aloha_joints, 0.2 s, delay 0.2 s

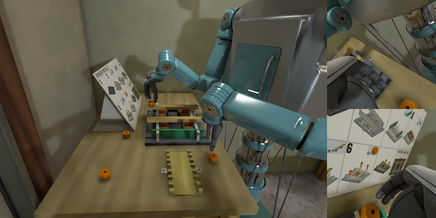R joints 18 -1 -11 111 -39 -115 65, 429 -276 116, 0 -1 -100, 27 -96 1, 41, tips 8 18 124, 21 74 125, 5 74 126. L joints 39 35 -60 110 79 -77 -59, 297 77 74, -1 0 -100, 48 88 0, 47, tips 15 -15 125, 21 -77 126, 4 -78 126. Torso joints 383. Base. Camera 619 518 431, -28 -87 -41, -95 30 2
[0.683, 0.614, -1.055, 1.927, 1.379, -1.344, -1.036, 0.49, 0.015, -0.015, 0.125, 0.021, -0.077, 0.126, 0.004, -0.078, 0.126, 0.317, -0.011, -0.199, 1.933, -0.689, -2.011, 1.141, 0.42, 0.008, 0.018, 0.124, 0.021, 0.074, 0.125, 0.005, 0.074, 0.126, 0.383, 0.000, 0.000, 0.000]

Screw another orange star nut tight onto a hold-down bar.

[0.594, 0.692, -1.032, 1.974, 1.315, -1.239, -0.963, 0.44, 0.015, -0.017, 0.125, 0.021, -0.075, 0.126, 0.004, -0.076, 0.126, 0.273, 0.091, -0.199, 2.120, -0.488, -1.943, 0.854, 0.50, 0.014, 0.015, 0.124, 0.021, 0.078, 0.125, 0.004, 0.078, 0.126, 0.383, 0.000, 0.000, 0.000]
